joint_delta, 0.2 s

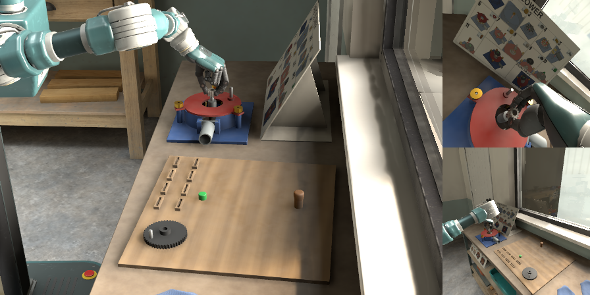R joints 107 11 -110 99 66 -74 100, 549 98 98, -1 1 -100, 100 -9 -1, 14, tips 15 31 124, 24 60 125, 6 60 125, -10 43 56, -22 41 51. Torso joints 601. Base. Camera 620 -1741 906, -2 88 -47, 100 1 -3

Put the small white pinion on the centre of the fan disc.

R496499498500495502504486t503516495i498491497m500494497r500500500l500500500 B500500500
